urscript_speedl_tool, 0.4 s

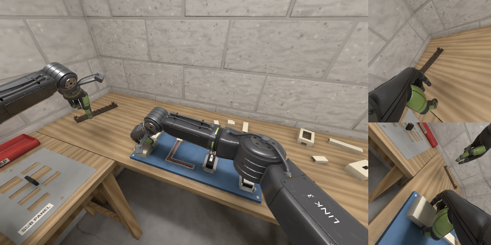R -168 449 438, 10 96 27, -93 -1 36, 39, tips 13 10 124, 13 82 125, 6 45 63, -10 43 56, -22 42 51. L -419 340 527, 0 100 0, 52 0 -86, 22, tips 15 -21 124, 15 -73 125, 6 -43 74, -10 -40 66, -21 -39 59. Base. Camera 492, 0 60 80, 100 0 0

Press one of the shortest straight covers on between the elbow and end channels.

speedl(in_tool([-0.017, -0.095, -0.074, 0.00, -0.01, 0.01]), a=5) # right
rq_move(179) # right
set_thumb([0.009, 0.027, 0.001]) # right
set_index([0.006, -0.025, -0.001]) # right
set_middle([0.000, -0.001, 0.029]) # right
set_ring([0.001, -0.006, 0.025]) # right
set_little([0.000, -0.004, 0.018]) # right
speedl(in_tool([-0.001, 0.001, -0.001, 0.00, 0.00, 0.00]), a=5) # left
rq_move(197) # left
set_thumb([0.000, 0.000, 0.000]) # left
set_index([0.000, 0.000, 0.000]) # left
set_middle([0.000, 0.000, 0.000]) # left
set_ring([0.000, 0.000, 0.000]) # left
set_little([0.000, 0.000, 0.000]) # left
set_base([0.000, 0.000, 0.000])
